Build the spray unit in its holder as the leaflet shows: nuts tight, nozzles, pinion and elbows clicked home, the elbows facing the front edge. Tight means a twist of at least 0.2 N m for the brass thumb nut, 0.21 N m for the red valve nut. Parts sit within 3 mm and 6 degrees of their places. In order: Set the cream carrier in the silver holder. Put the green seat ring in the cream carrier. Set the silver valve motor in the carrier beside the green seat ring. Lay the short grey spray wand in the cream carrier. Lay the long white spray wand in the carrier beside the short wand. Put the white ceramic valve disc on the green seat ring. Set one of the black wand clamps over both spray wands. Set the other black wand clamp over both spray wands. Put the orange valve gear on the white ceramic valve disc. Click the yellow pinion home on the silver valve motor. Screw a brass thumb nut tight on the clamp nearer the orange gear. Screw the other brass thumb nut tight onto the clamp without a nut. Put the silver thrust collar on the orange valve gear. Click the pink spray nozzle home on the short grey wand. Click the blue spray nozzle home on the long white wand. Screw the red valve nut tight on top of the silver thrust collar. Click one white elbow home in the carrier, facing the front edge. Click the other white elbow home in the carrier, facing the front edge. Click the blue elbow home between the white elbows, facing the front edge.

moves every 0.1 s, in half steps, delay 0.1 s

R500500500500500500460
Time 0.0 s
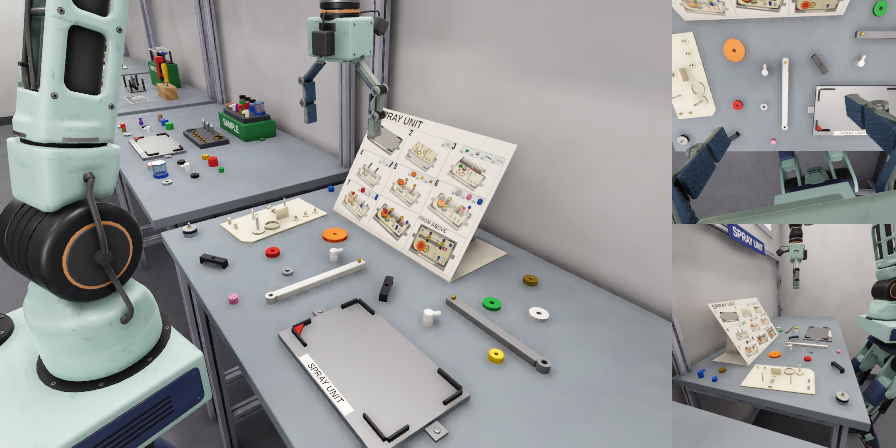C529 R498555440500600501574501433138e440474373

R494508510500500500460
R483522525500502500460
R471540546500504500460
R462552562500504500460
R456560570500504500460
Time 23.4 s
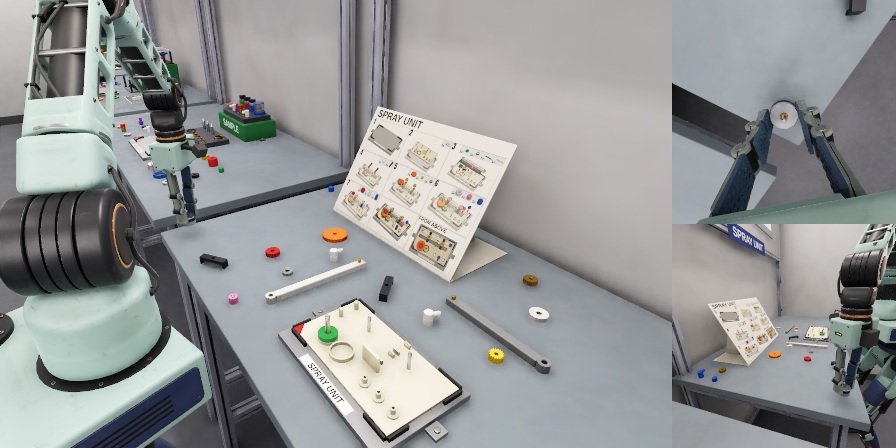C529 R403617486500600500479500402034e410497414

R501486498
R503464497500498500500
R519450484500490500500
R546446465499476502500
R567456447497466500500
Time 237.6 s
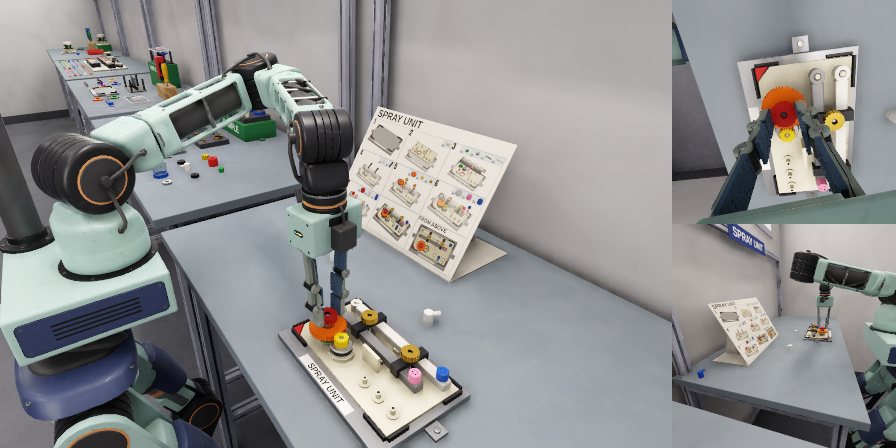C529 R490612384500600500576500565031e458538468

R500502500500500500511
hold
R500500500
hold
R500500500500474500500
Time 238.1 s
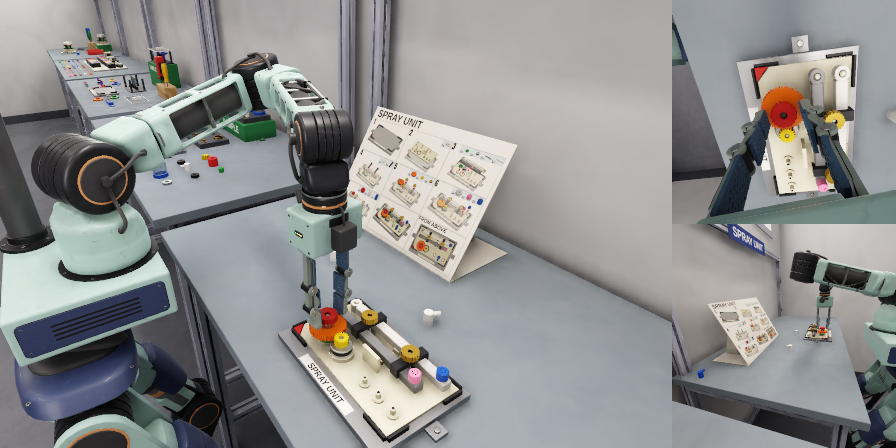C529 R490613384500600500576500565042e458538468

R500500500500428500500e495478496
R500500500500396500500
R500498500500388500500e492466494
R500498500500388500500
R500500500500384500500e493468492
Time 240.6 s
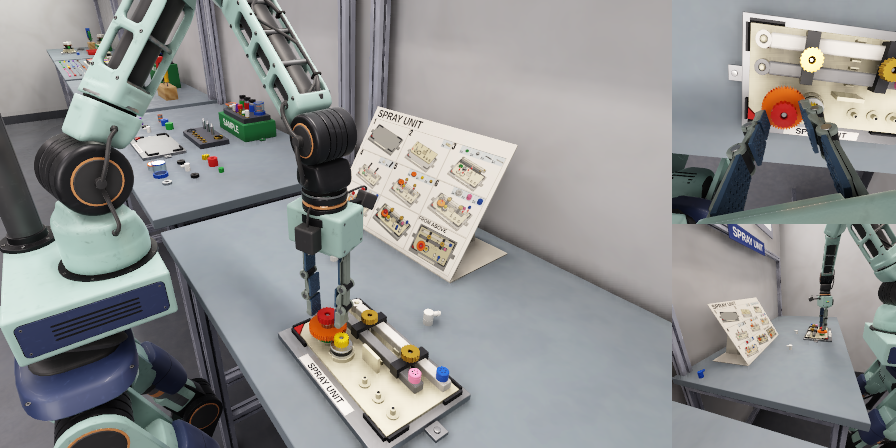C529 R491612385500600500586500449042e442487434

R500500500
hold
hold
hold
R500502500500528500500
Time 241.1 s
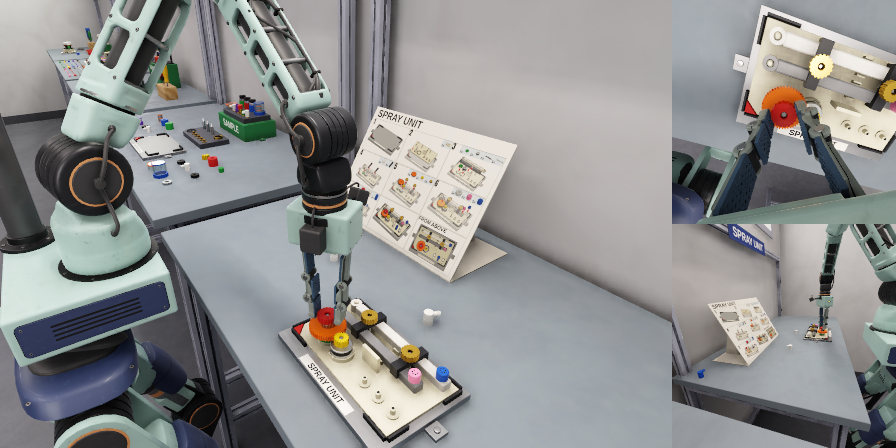C529 R490612385500600500591500459031e441485432

R500502500500576500500e510524538
R500502500500608500500
R500502500500618500500e519542558
R500502500500620500500
R500502500499622502500
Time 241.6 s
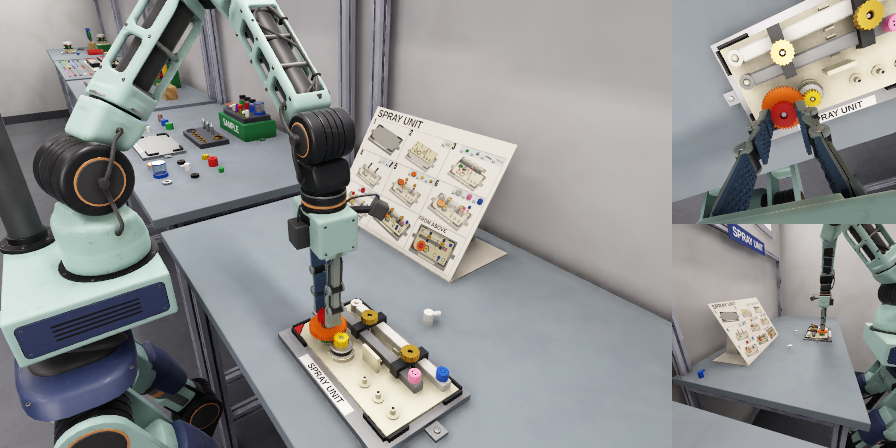C529 R490612385500600501533500406031e444491441

R500502500499620502500e521550552
R500502500500620500500
R500500500500618500500e519554544
R500502500499618502500
R500502500499620502500
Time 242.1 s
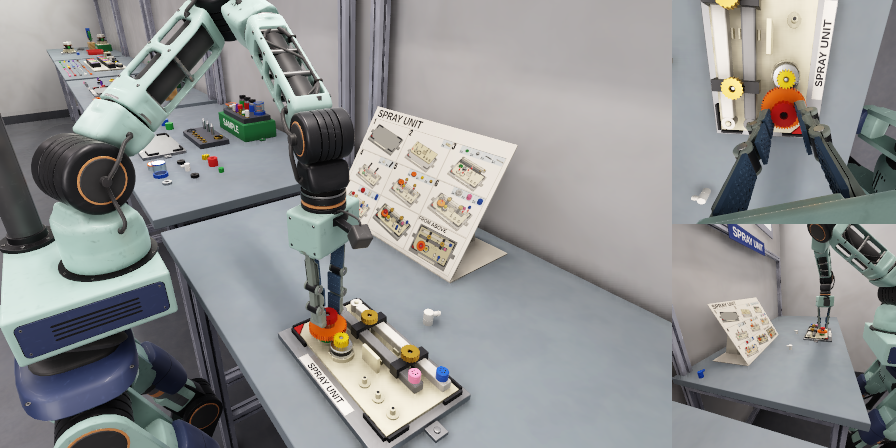C529 R490612385500600500430500429031e449504454

R500502500500620500500e516552532
R500500500500618500500
R501500498499620502500e515550525
R501502498499618502500
R500502500500620500500e513548519
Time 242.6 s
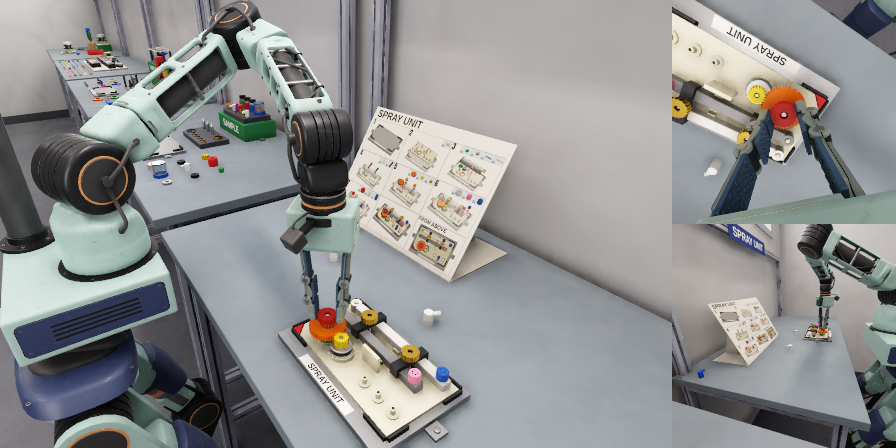C529 R490612385500600500402500522031e453517461

R500502500500620500500
R500502500500620500500e512544512
R500502500502618501500
R500502500502620501500e514544509
R500502500502602501500
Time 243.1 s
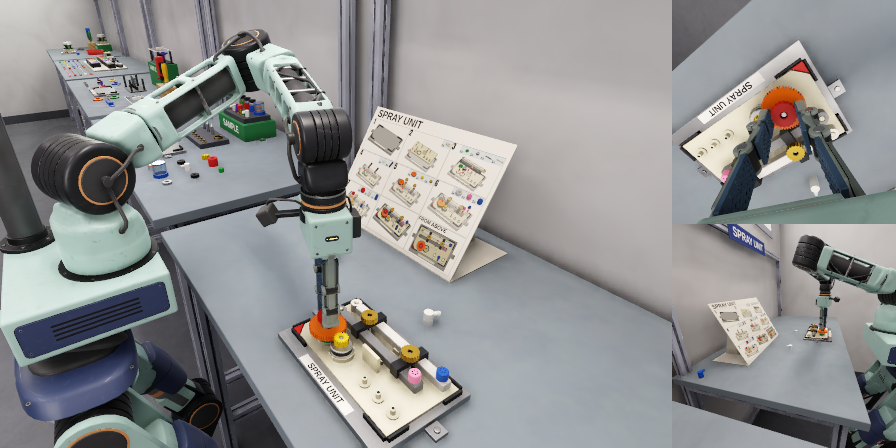C529 R490612384501600500477500597031e455529466

R500502500502570501500
R500502500502538501500
R500502500500518500500
hold
hold
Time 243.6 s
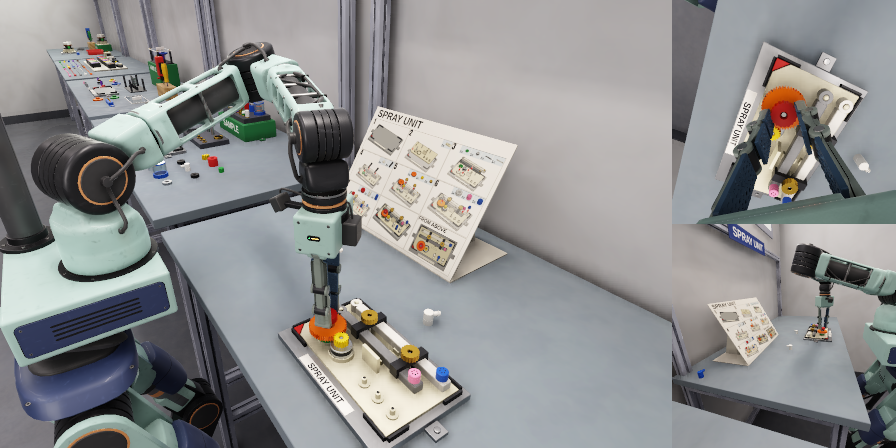C529 R490612384500600500531500595031e457534467

R500502500500504500512
hold
hold
hold
R498496499
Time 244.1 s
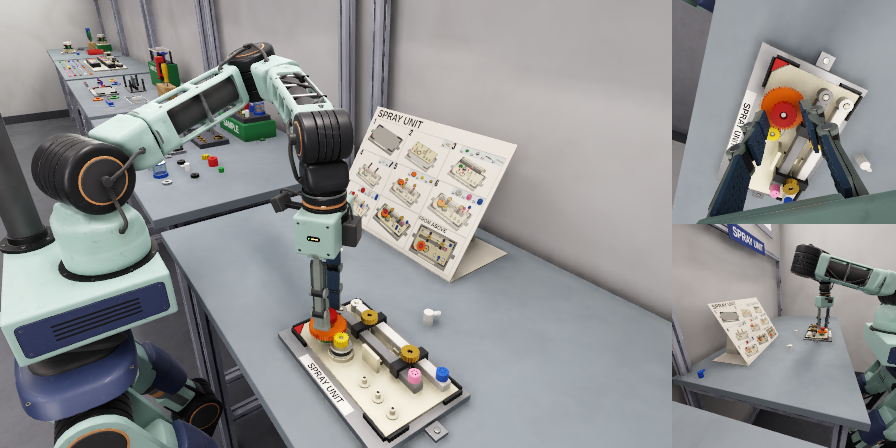C529 R490613384500600500533500595043e457534467

R499478502500498500500
R500460509502492501500e490482502
R503458530500468500500e471478515
R505470554500442500504e450476529
R507486570500426500500e440476533
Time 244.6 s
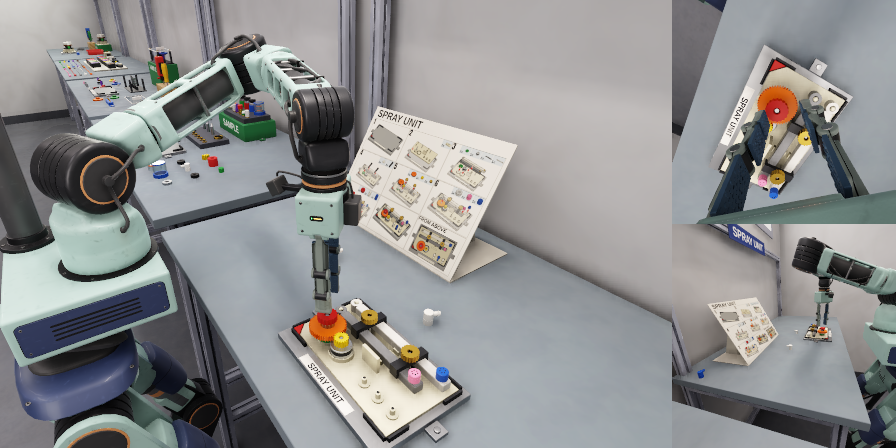C529 R490606387500600500523500597043e453531468

R507502574500420500500e437482534
R508508575500420500500e441486530
R508508575500420500500e444486524
R506508576502420501500e447484519
R506510576502420501500e448484515
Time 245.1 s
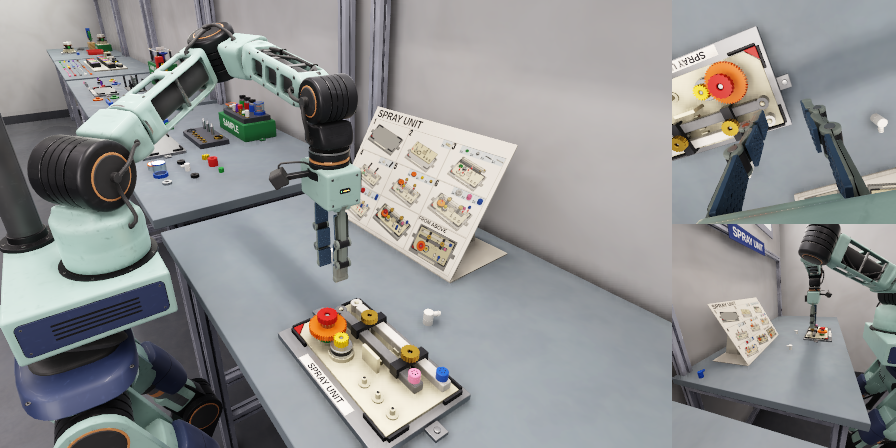C529 R493606409500600499445501583047e437526477

R507508574500420500500e453484511
R507508574500420500500e456484508
R508508575500420500500e459484507
R509508573502420501500e464486505
R508508575502420501500e468486502
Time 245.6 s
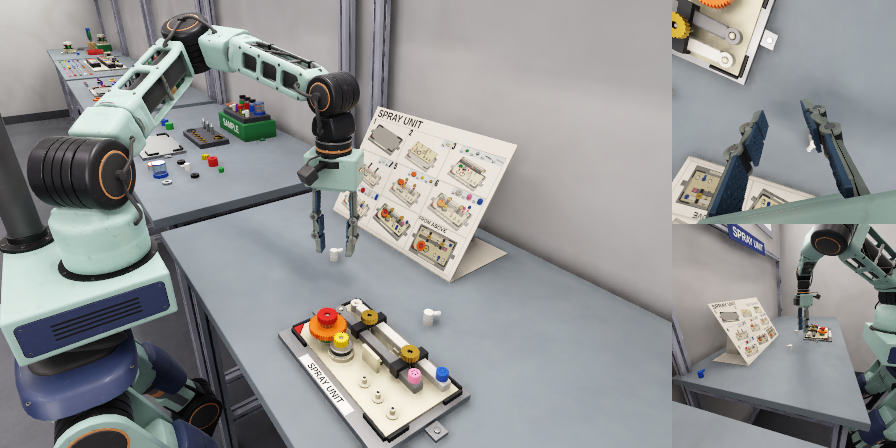C529 R495608430500600499402500522047e424522480

R507508574503422499500e469486501
R507510572501422498500e473488500
R506514567500430500500e479492501
R504520551500454500500e490502502
R504524533503478499500e498508504
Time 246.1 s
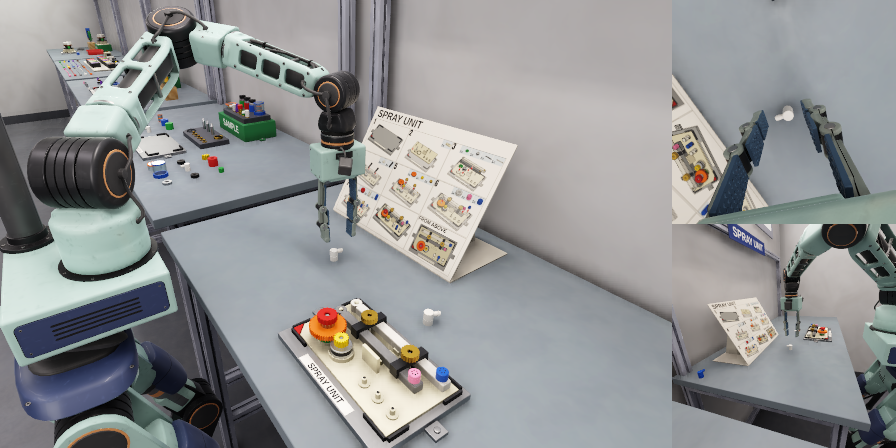C529 R496611449500600499411499455047e416519481

R501516516
hold
hold
hold
R496516505
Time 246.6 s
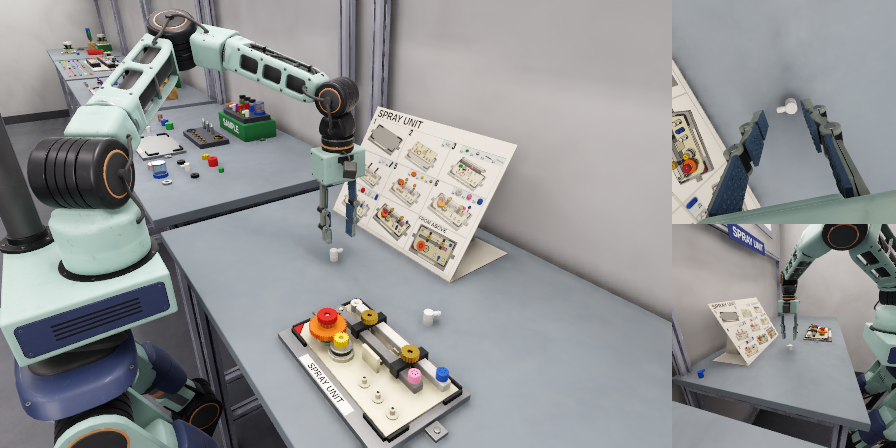C529 R496614452500600500413500450047e415520481

R491532509500502500500
R492540507
R496538505
R499532502
R499526502e505518507
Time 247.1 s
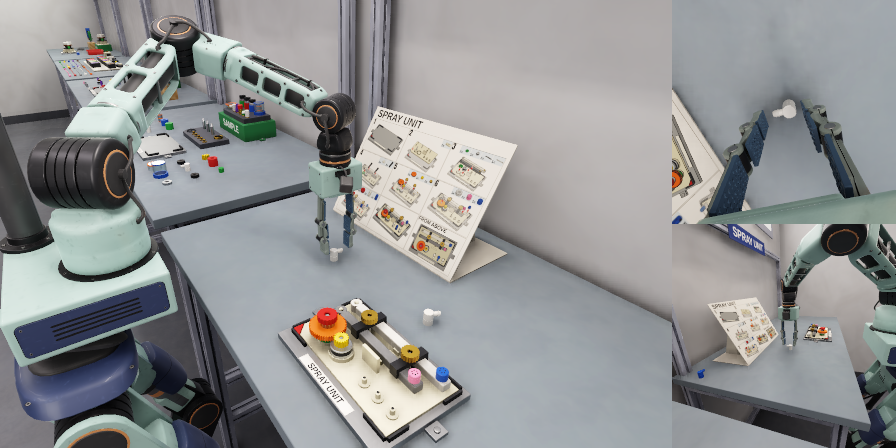C529 R495623454500600500413500451047e416523483

R500516500
hold
hold
R500498500500500500460
R500500500500500500460
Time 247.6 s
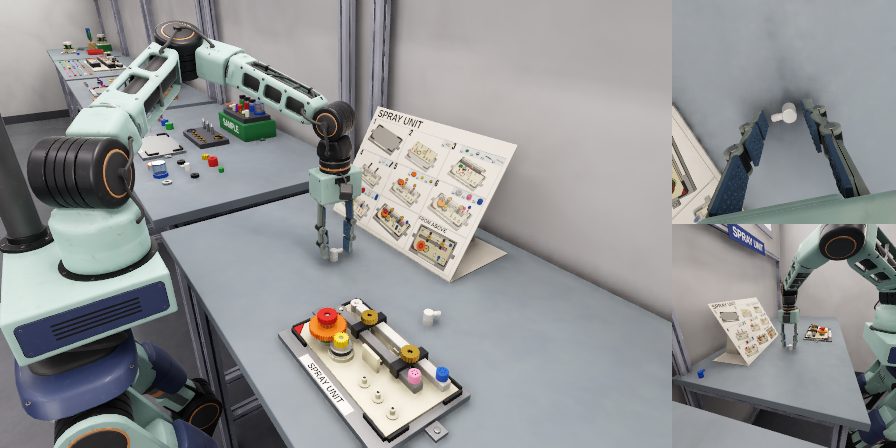C529 R495625454500600500413500451047e416526484

R500500500500500500460
R500500500500500500462
hold
hold
R500496500
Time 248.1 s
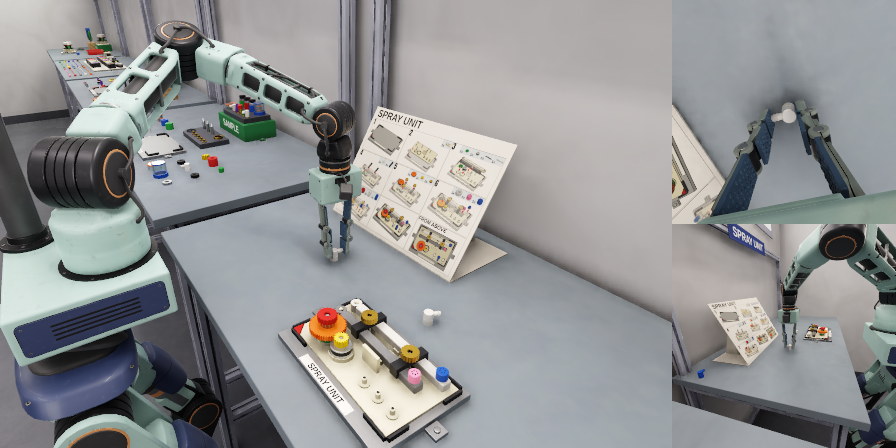C529 R495625454500600500413500451030e416526483

R500482500
R500468500
R500462500
R499468502
R500482500
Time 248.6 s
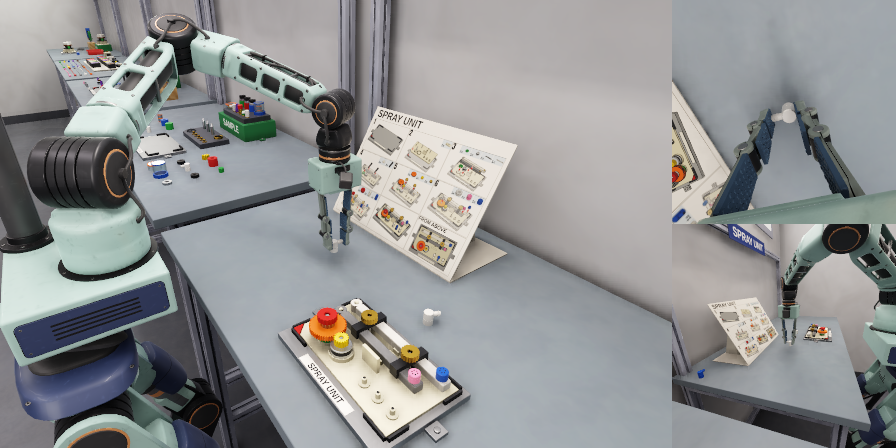C529 R495619454500600500413501451030e415522482

hold
hold
R500500500
R500496500
R501478498500502500500e494498499
R500460491500510500500
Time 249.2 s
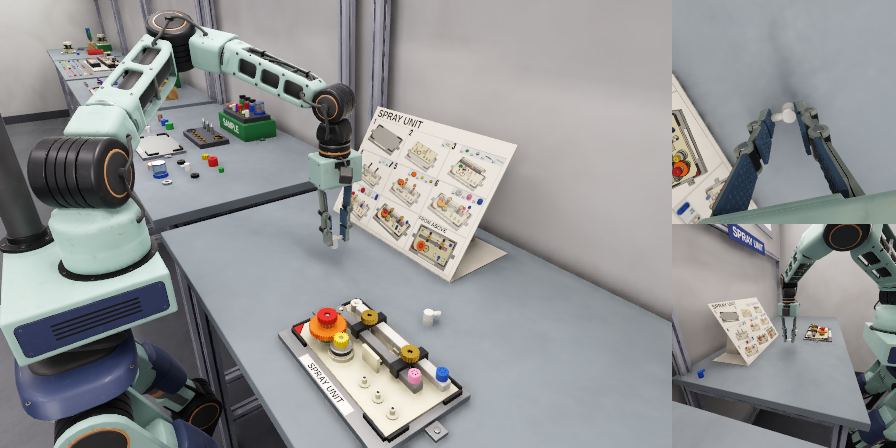C529 R495617454500600500413500451030e414521482

R500456467499534502500
R504466440500558500500
R508484424500572500500e535508497
R508496418500580500500e545520499
R507502417499582502500e550522497
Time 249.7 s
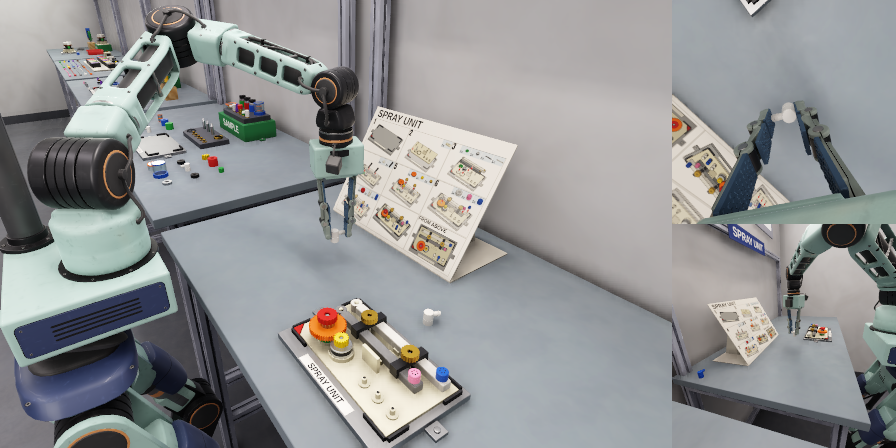C529 R496608445500600500402501480030e417520480

R508504415500582500500e554522495
R508504415498582499500e555520491
R507504417498580499500e558520486
R507502417500580500500e562522481
R508502418500580500500e564522477
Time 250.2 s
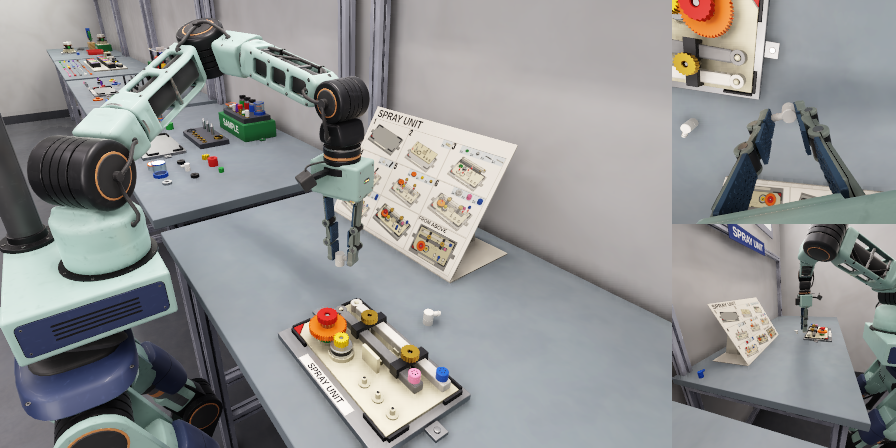C529 R498609419500600500420500561030e433525478

R508504418497582501500e563520475
R507504417497580501500e566522469
R507502417498580499500e566522463
R509502416499582497500e564520460
R507504417498582499500e565522452
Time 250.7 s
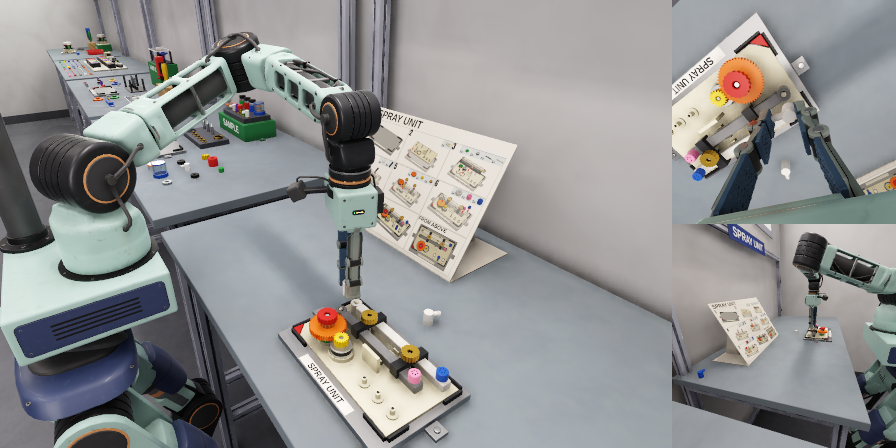C529 R500610396500600500485500599030e451530470

R507504417500582500500e564522449
R507502417500580500500e562522445
R507502417498580499500e557520441
R508506419498578499500e551518440
R508510424498572499500e546518440
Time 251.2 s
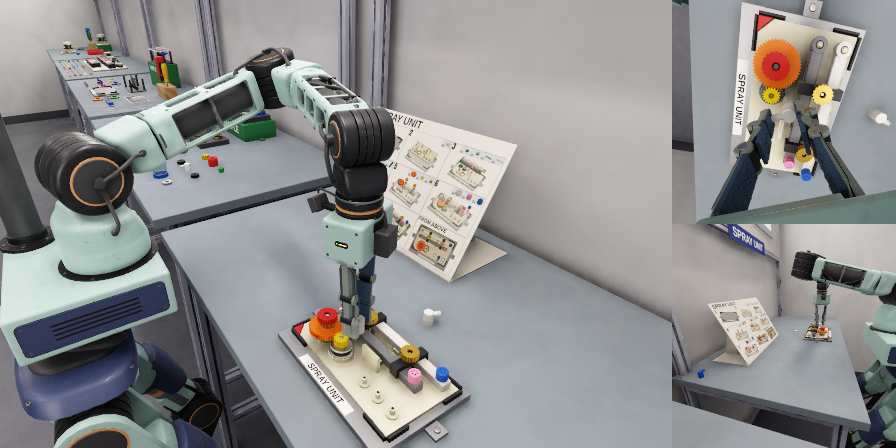C529 R502610376500600500551500586030e468536456

R505516443498548499500e535520455
R501522465498522499500e521520475
R501516485
hold
R500500500
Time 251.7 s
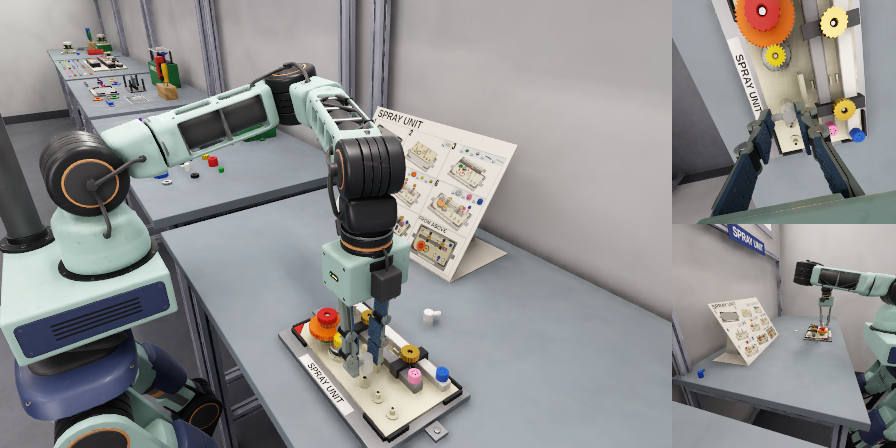C529 R503615360500600500584500554030e477540446

hold
R498502499
R495510497502502501500
R493516497500504500500
R495518496
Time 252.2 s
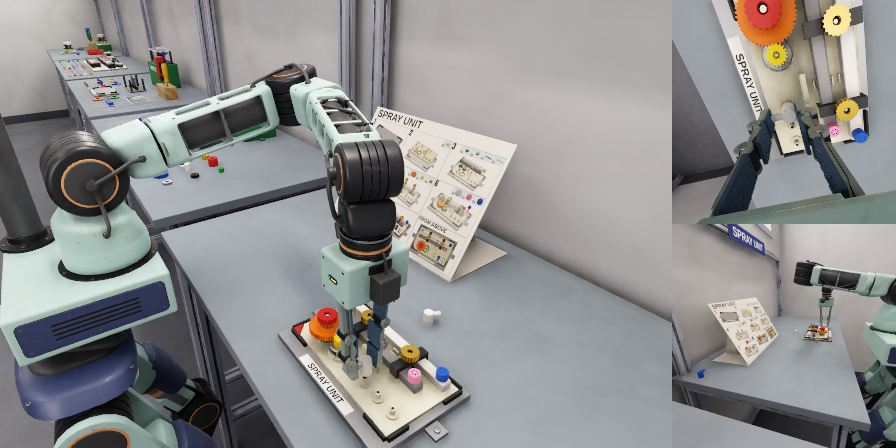C529 R502616360500600500584500554030e477541445

R498516499
R500516500
R500516500
R500518500
R500518500
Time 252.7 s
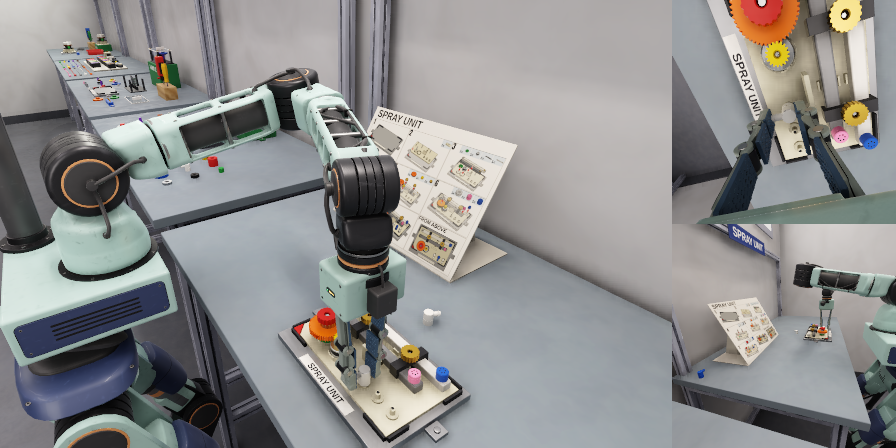C529 R502620359500600499585500553030e477542445

R500526500
R500532500
hold
R500530500501500503500
hold
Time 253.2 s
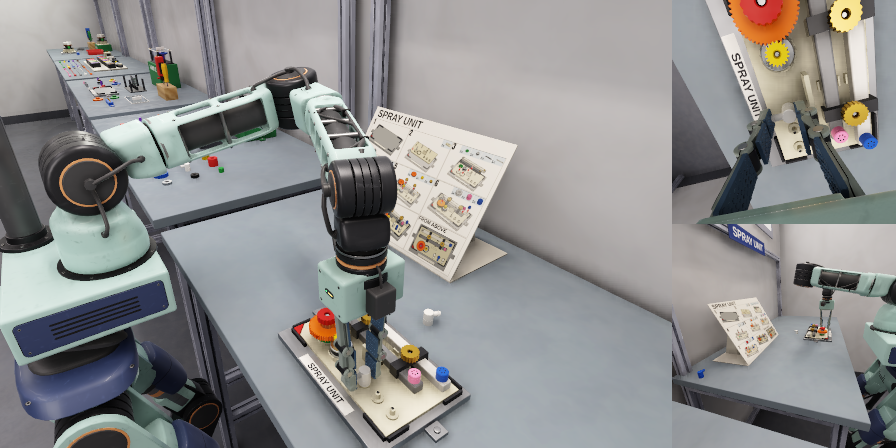C529 R502620359501600499585499553030e477542445

hold
R500522500e503514499
R500512500e502512501
R500502500e501508503
R498496499
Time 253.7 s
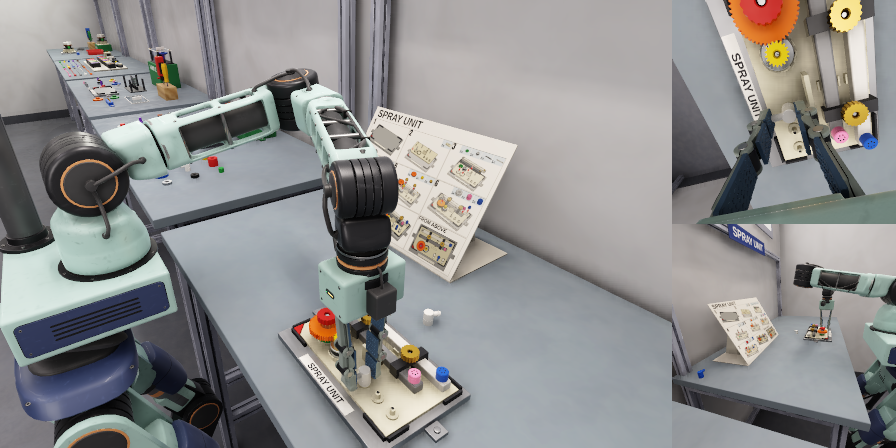C529 R502620359501600500585499553029e477543445

R498494499
hold
hold
hold
R498498499
R498500499500500500510
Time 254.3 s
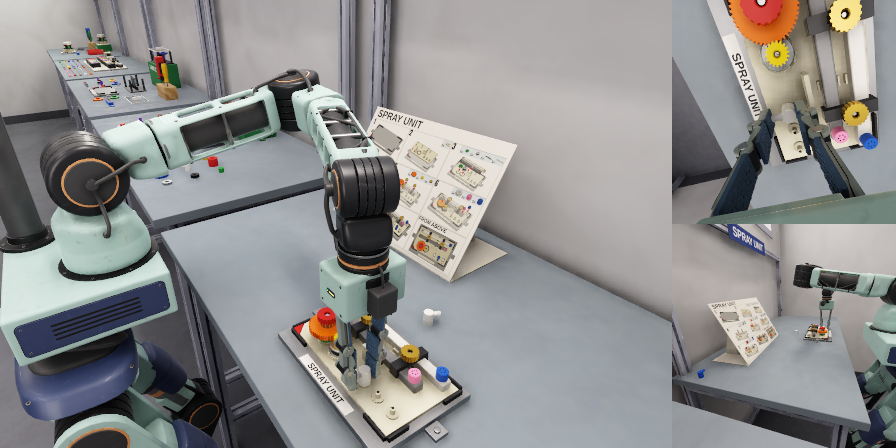C529 R502620359500600500585500553029e477543445

R498500499500500500508
R500500500
hold
R500498500
R499478502502498501500
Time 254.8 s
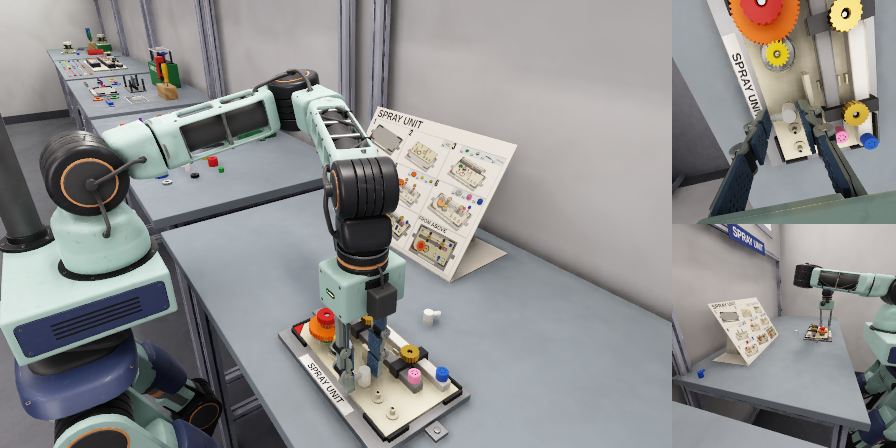C529 R502620359500600500585500553038e477543445

R505458504502492501500
R515456516500468500500e489478510
R525464527500442500510
R532480535500426500500
R535492534500420500500e485484517
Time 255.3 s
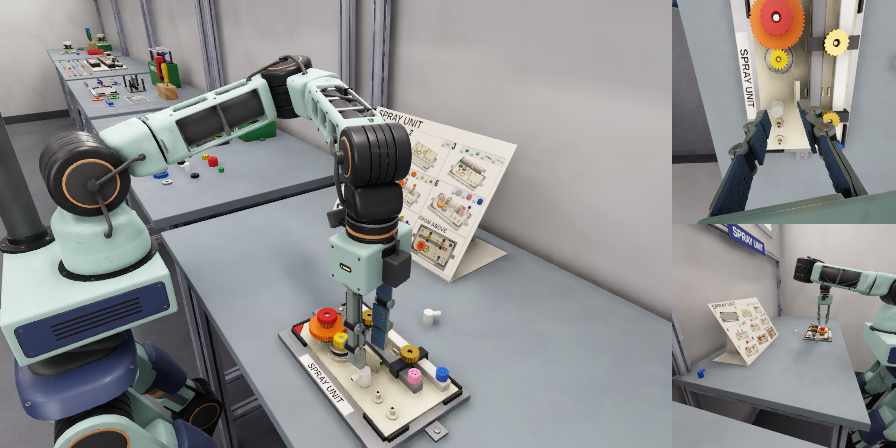C529 R506611364500600500565500576043e475538447

R535500537500420500500e488494516
R535502537500420500500
R534500536500420500500
R534498536500420500500e489486510
R537500538500420500500e491492509
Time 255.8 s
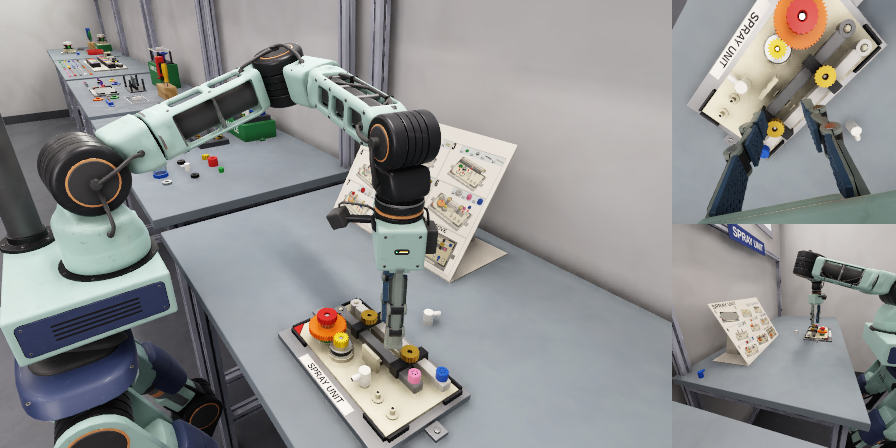C529 R515611374500600500494500600048e471533450

R536500535500420500500e489488508
R535500537500418500500e491486505
R535500537501418498500e492488503
R535500537501420498500e495490502
R534500536500420500500e496490500
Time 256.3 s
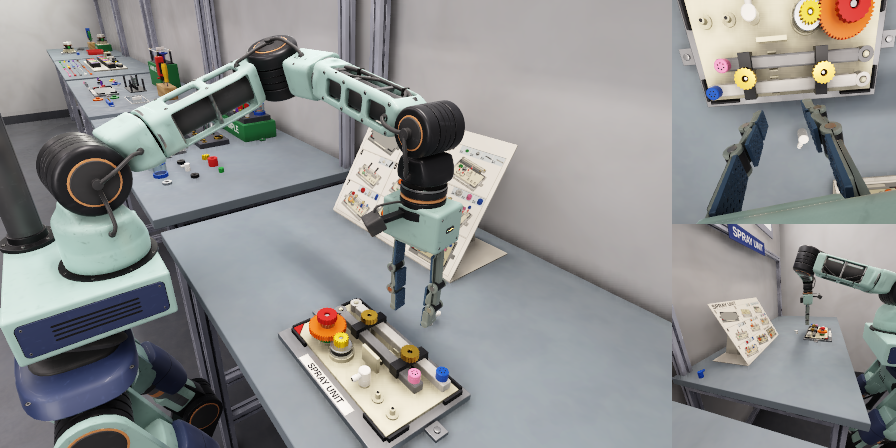C529 R525611384500600500426500568048e469530452

R534498536500420500500e496488498
R535500537500420500500e497490496
R535502534500422500500e500492496
R533506533500428500500e502496496
R526514528502452501500
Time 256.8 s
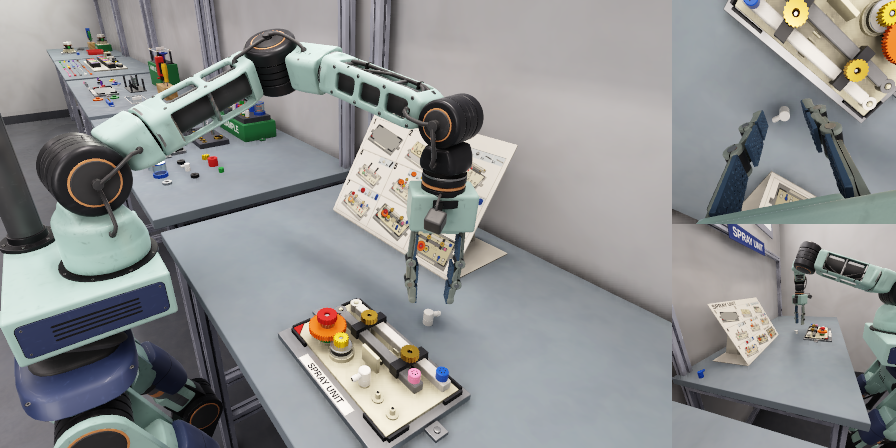C529 R535611394500600500400500500048e468528452

R519522520500478500500
R511518510501492498500
hold
R498500499
hold
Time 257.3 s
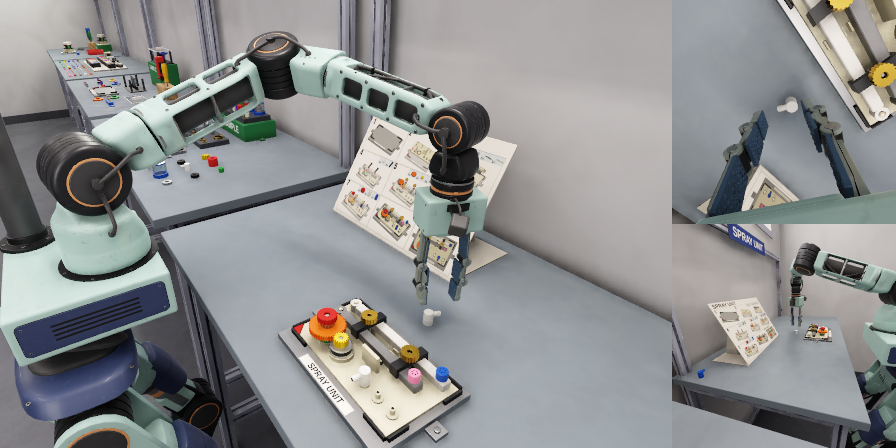C529 R538614397500600500402500483048e469529452

R499502502
R498516504
R495532506
R495538506
R496538505e503522508
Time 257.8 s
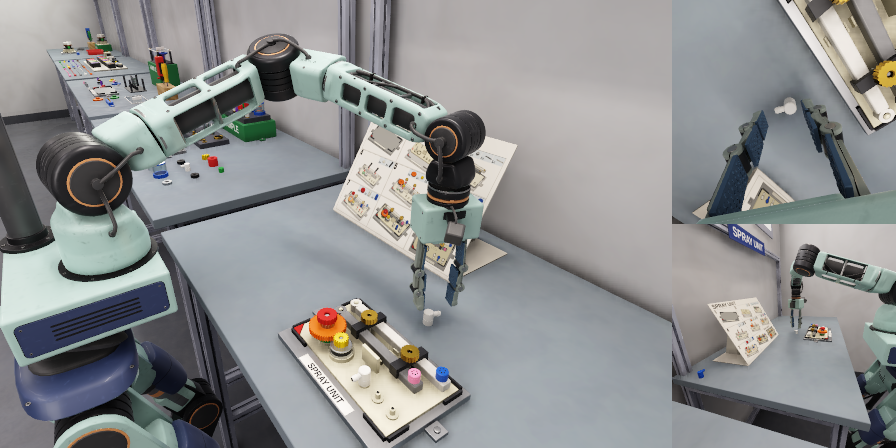C529 R537619398500600500401500483048e469530452

R499534502
R500526500
R500514500
hold
R500500500
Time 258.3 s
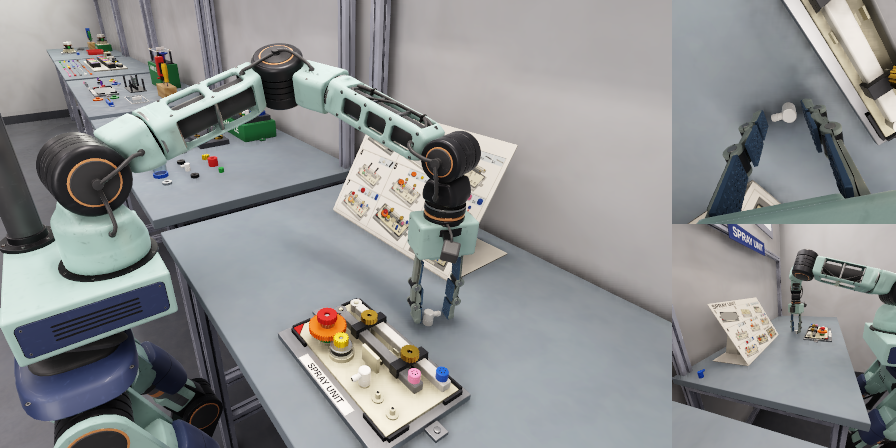C529 R537625399500600500401500483048e470534453

R500498500500500500460
R500498500500500500460
R500500500500500500460
R500500500500500500460
R500500500500500500469
hold
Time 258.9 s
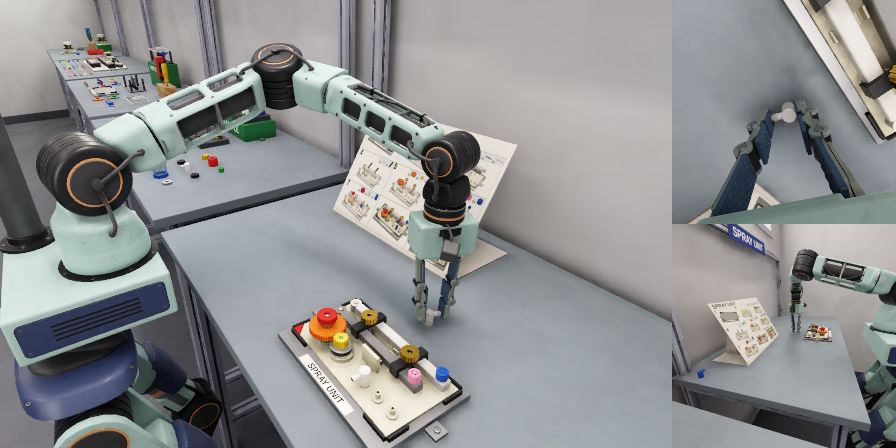C529 R537625399500600500401500483030e470534453

R500498500
R500482500
R500466500
R500462500
R500470500
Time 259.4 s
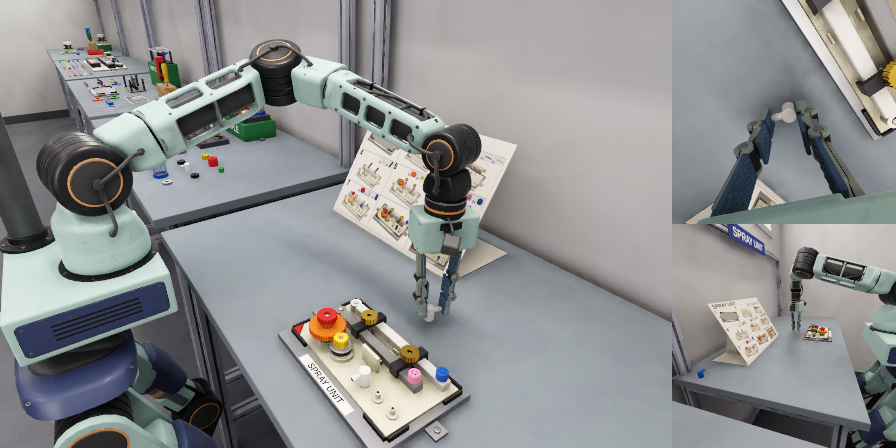C529 R537623399500600500401500483030e469532453

R500482500
hold
hold
hold
hold
R500478500e497496501
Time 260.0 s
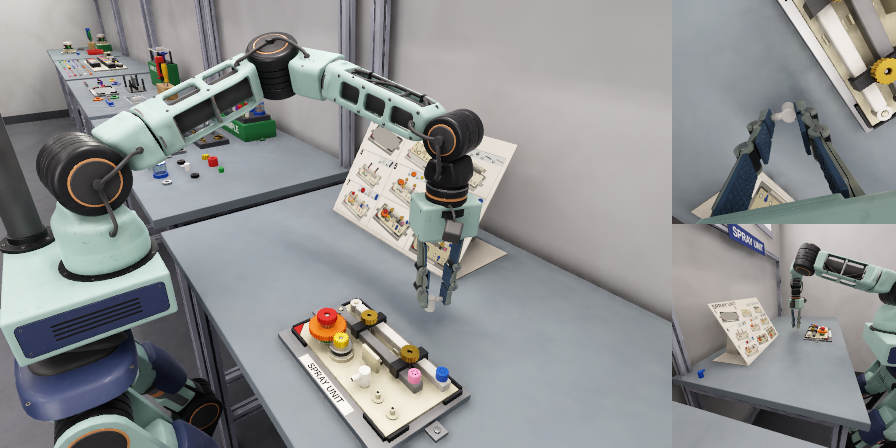C529 R537617399500600500401500483030e468529453

R499454497500504500500e494486499
R492446485500524500500e495482496
R484452468500548500500e499484493
R477474456500568500500e504496491
R473496449500578500500e511510490
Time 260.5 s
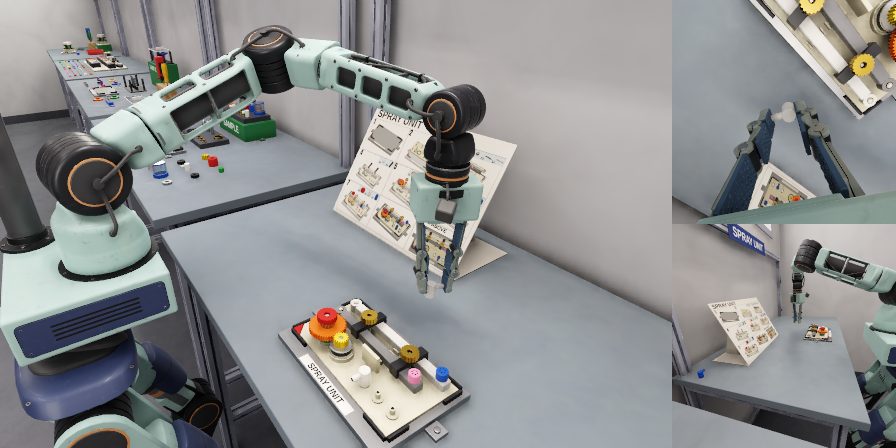C529 R535607395501600500400501501030e467526452

R474506448500582500500e516518490
R474506448500582500500e517516488
R474508448499582502500e516514485
R474508448499582502500e517516484
R474506448500582500500e517518484
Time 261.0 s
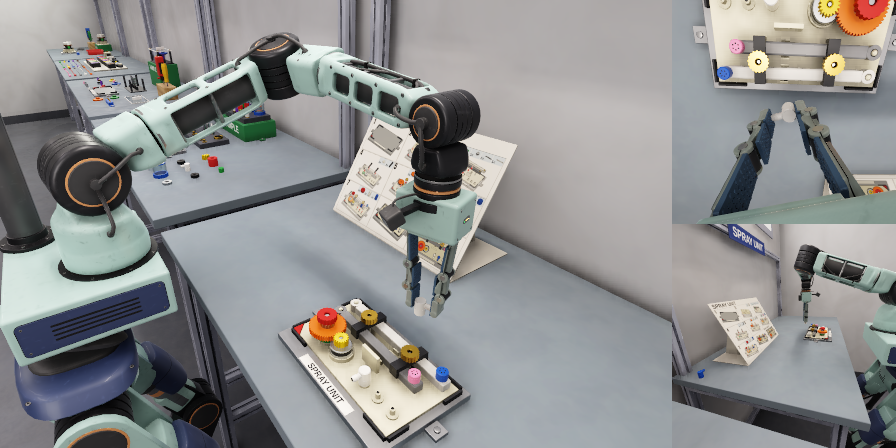C529 R529607383500600500423500564030e471529449

R474506448498582499500e518518482
R474508448498582499500e518518480
R474506448500582500500e520518476
R472506447500584500500e521520475
R475506446500584500500e520518472
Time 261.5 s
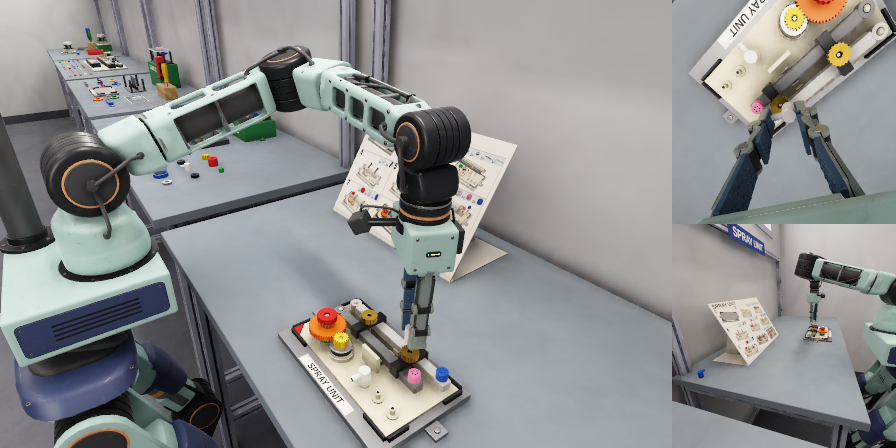C529 R522609368500600500490500600030e476534444

R474506448500582500500e518516471
R474508448499580502500e518518471
R474508448497580501500e518514467
R475510450498574499500e517516468
R481518462498548499500e515520474
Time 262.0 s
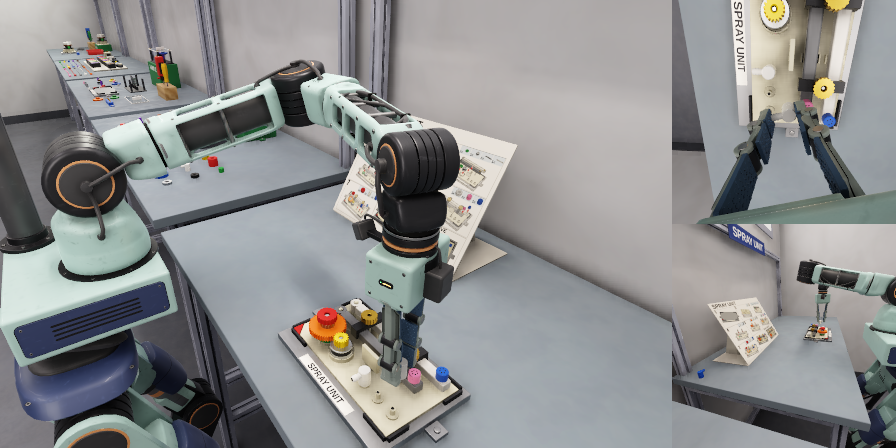C529 R514611352500600500569500573030e481539435

R486526473500524500500
R494518486
hold
hold
hold
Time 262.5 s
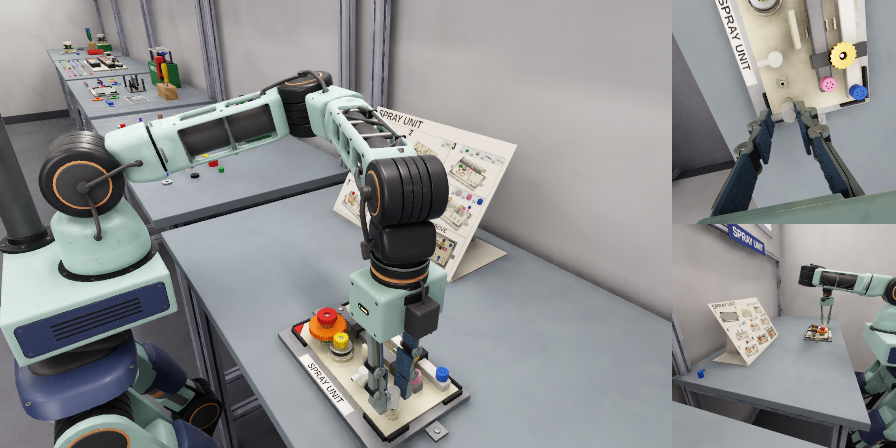C529 R511615346500600500584500554030e484542431

R501504498504506502500
R500506496507510503500
R500510496507508503500
R500512500
R502516501
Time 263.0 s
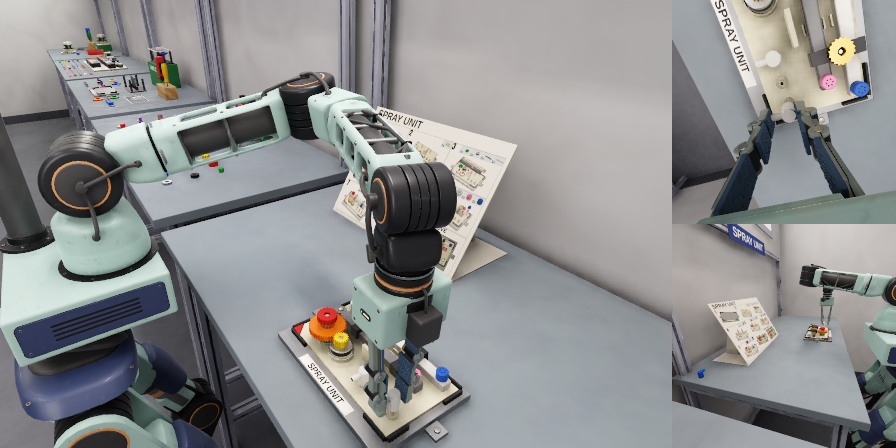C529 R511616345498600504587500550030e485542428

R500518500
R500518500
R500520500
R500518500
R501524498e503522504
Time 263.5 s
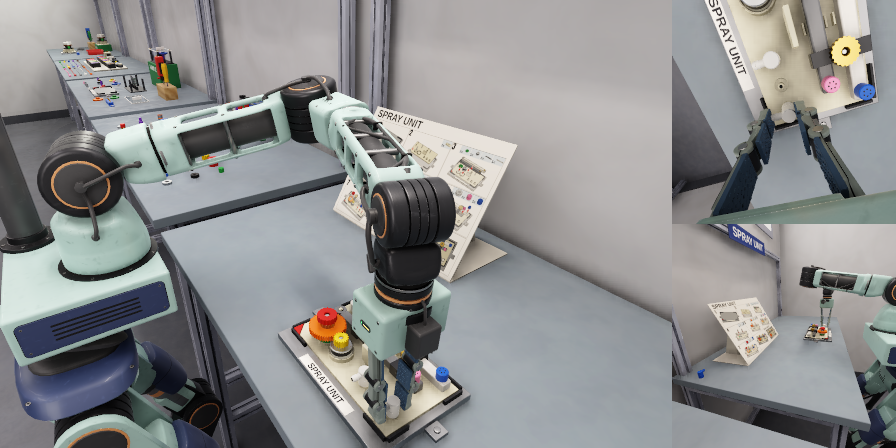C529 R511620345499600504587499550030e485543427

R501526498e503522504
Re502514501
hold
hold
R500518500
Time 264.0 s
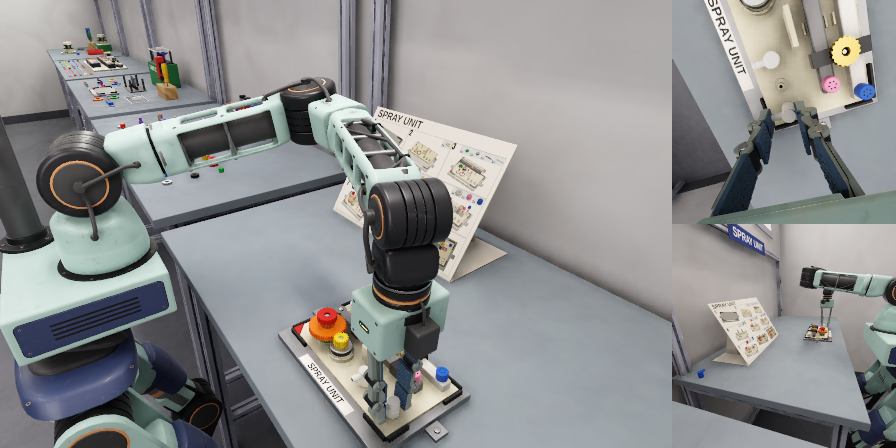C529 R511620345499600504587498550030e485544427

R500510500
R500502500
R500496500
R500496500
hold
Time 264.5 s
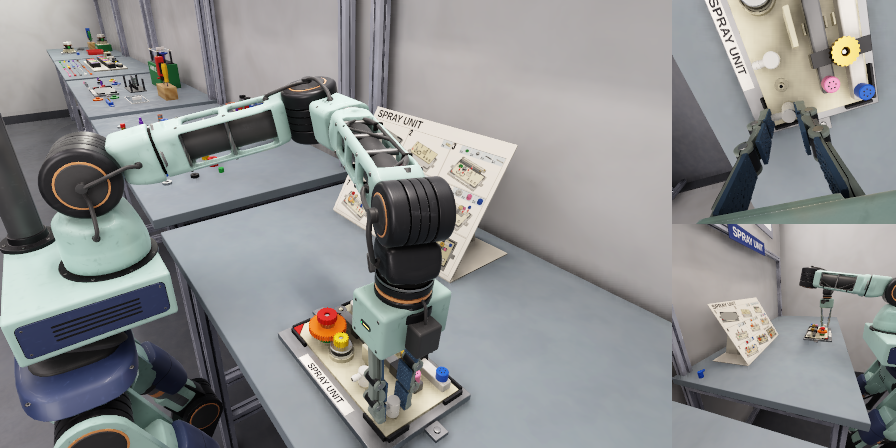C529 R511620345498600504587500550030e485543428

hold
hold
R500502500
R500504500500500500512
hold
R501502498
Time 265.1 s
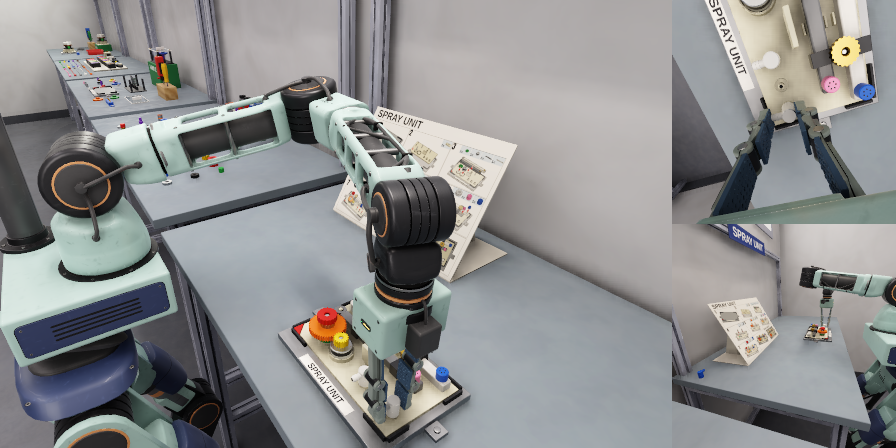C529 R511620346498600504587500550034e485543428

hold
R500498500
R499488502
R500478500
R500476500
